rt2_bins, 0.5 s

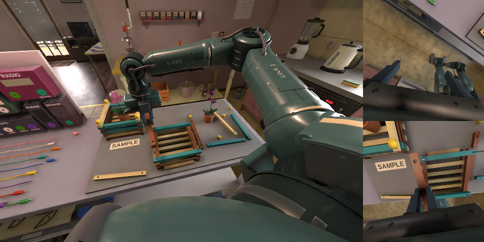R 460 -113 188, 0 0 -100, -21 -98 0, 15. L 297 358 190, -1 0 -100, -1 -100 0, 110. Base. Head -31 43. Camera 100 -43 513, 62 -38 -68, -52 -85 0

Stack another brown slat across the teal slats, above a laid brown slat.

0 125 123 109 128 128 111 255 128 128 128 128 128 128 0 128 128 128 128 128
